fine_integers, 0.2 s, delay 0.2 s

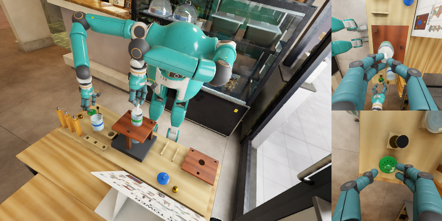R 318 -438 65, 0 0 -100, 100 6 0, 38, tips 0 -28 146, 12 27 147, -12 27 147. L 431 -93 308, 0 0 -100, 98 -21 0, 1, tips 0 8 146, 12 -13 147, -12 -8 146. Base. Camera 923 95 751, -74 -9 -67, -25 96 15
31759,-43809,6462,-21493,-22909,14,3818,0,-2815,14585,1152,2722,14669,-1152,2705,14679,43075,-9334,30751,-24370,-19750,-8,145,0,789,14572,1152,-1332,14715,-1151,-800,14648,0,0,0

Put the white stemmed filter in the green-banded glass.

31747,-43821,6470,-21495,-22910,13,3811,0,-2847,14592,1152,2770,14639,-1151,2766,14648,43318,-9398,30156,-24112,-19527,46,0,0,119,14277,1151,-547,14426,-1151,-482,14533,-18,-14,-1
